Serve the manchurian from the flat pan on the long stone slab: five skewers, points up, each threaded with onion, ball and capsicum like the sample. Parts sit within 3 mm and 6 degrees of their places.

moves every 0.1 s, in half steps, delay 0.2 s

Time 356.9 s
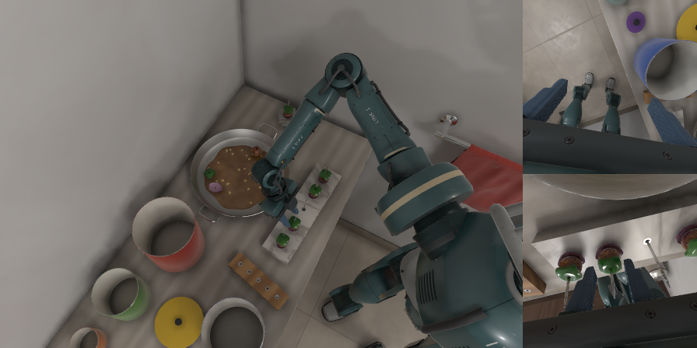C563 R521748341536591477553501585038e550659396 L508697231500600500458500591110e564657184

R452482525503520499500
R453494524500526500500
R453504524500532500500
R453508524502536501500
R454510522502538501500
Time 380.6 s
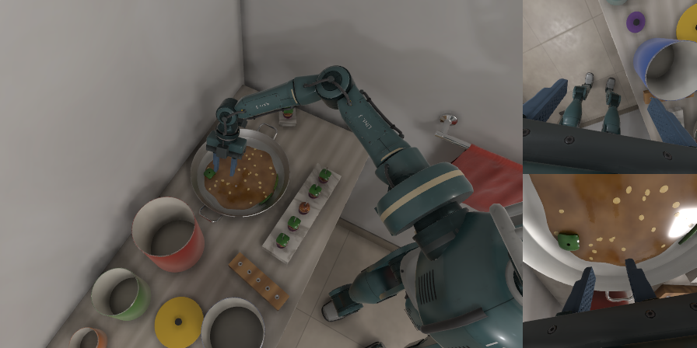C563 R468752379485590460594500465042e544670394 L508697231500600500458500591110e564657184

R453508519502532501500
R463506515501526503500
R474504512501518503500
R486502506500510500500
R495500502500504500500
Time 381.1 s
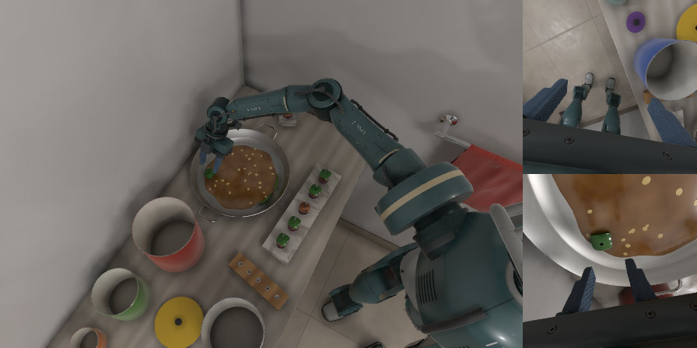C563 R457753384475591466582500442042e540677391 L508697231500600500458500591110e564657184

hold
hold
R500500500
R500506500
R500512500
R500524500
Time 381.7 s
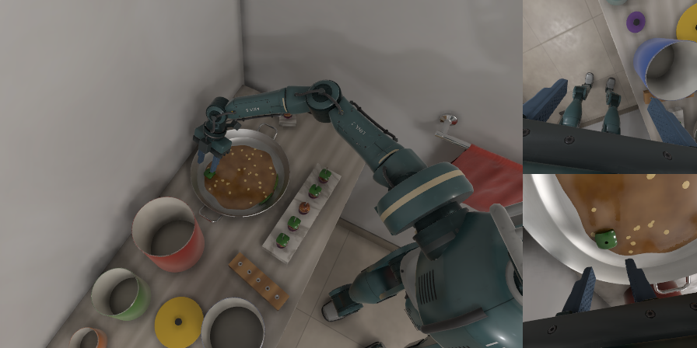C563 R456754384475591466581500441042e540677391 L508697231500600500458500591110e564657184

R500538500500502500500
R500546500
R500546500
R498538499
R498524499
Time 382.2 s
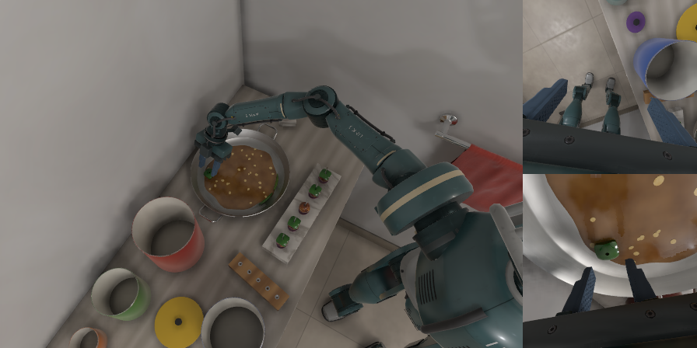C563 R456762384475591466580500440042e538683389 L508697231500600500458500591110e564657184

R500512500500502500500
hold
hold
hold
R499500502500500500497
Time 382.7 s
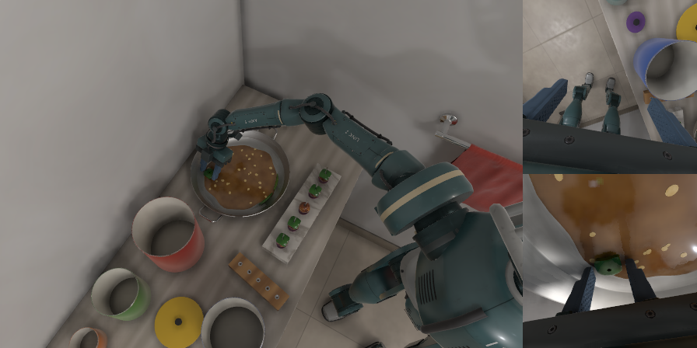C563 R456767384474591466580500439042e537685388 L508697231500600500458500591110e564657184

hold
R498500499500500500497
hold
R500500500500500500497
hold
R500498500500500500497
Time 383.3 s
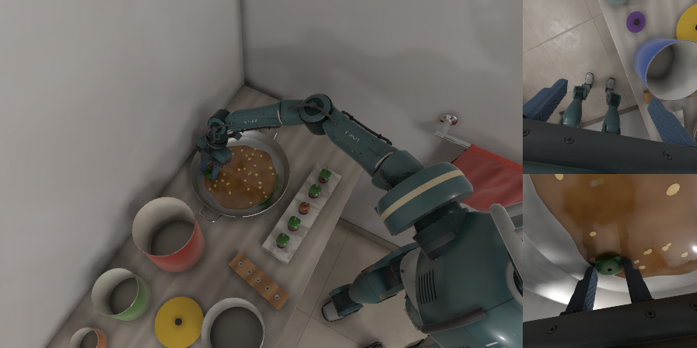C563 R456767384474591466580500439033e537686387 L508697231500600500458500591110e564657184

hold
R500500500
hold
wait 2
R500490500
R501478498
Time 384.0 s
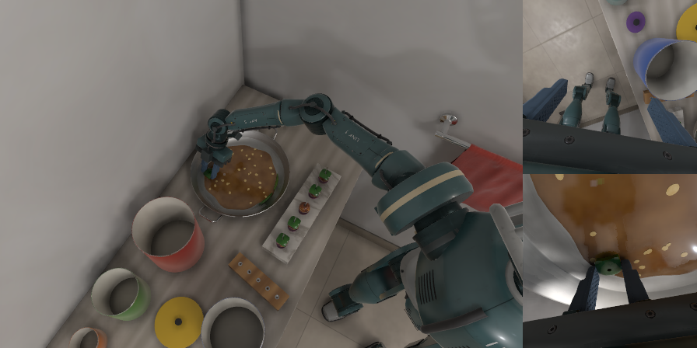C563 R456767384474591466580500439032e537685387 L508697231500600500458500591110e564657184

R503460499
R505448498500496500500
R513446495500490500500
R523454489500484500500
R537466483498476499500
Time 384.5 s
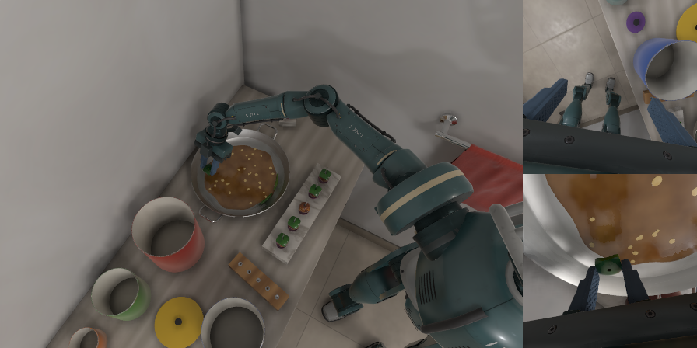C563 R457757383475591466582500442032e540678391 L508697231500600500458500591110e564657184

R548478479499468497500
R554486477501464498500
R554486475500462500500
R556486476498460499500
R558486477499462497500
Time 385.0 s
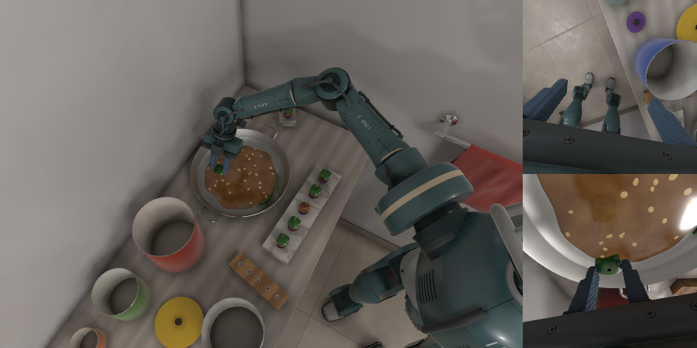C563 R470750378486591460595501468032e546668395 L508697231500600500458500591110e564657184

R555488478499462497500
R555488478498462499500
R556486476498462499500e519480507
R555486478501462498500
R555486478501462498500
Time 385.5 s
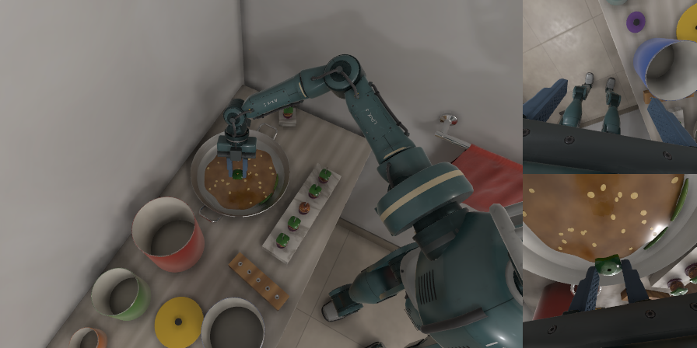C563 R486746371503591458600500507032e550660397 L508697231500600500458500591110e564657184

R557488479501462498500
R557486479498462499500
R555486478498462499500
R555486478498462499500
R554486480501462498500
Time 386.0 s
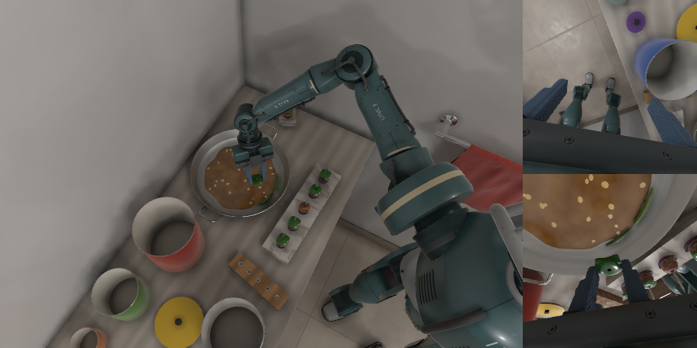C563 R500743366516591461592500539032e555653397 L508697231500600500458500591110e564657184

R554486480501462498500
R554486480498462499500
R554486480498462499500
R554486480498462499500
R549486482501466498500
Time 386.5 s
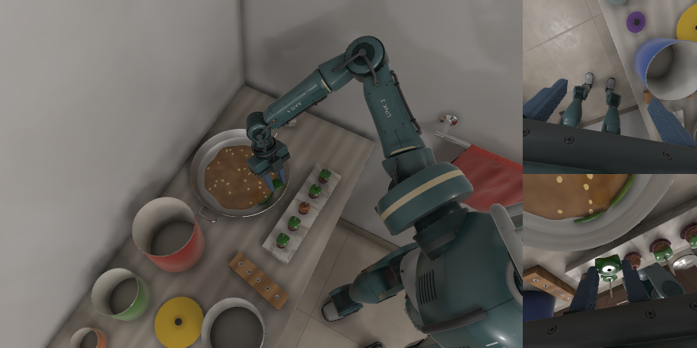C563 R515739361529591469573500569032e559647397 L508697231500600500458500591110e564657184

R542488483501470498500
R532492489500478500500
R521494493498486499500
hold
R503500499500498500500
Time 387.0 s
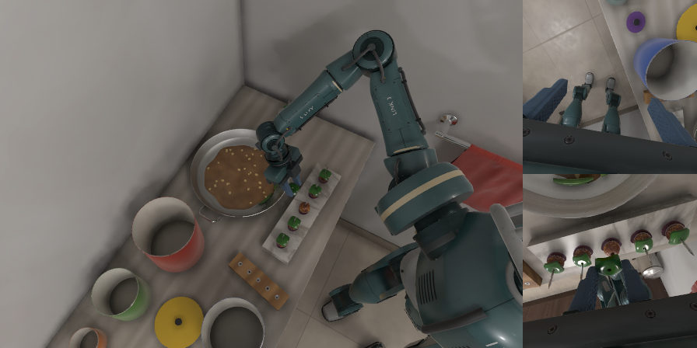C563 R525736357536591478553500585032e562644397 L508697231500600500458500591110e564657184

hold
R500500500
R500500500
R504500495
R512500493
R525502486
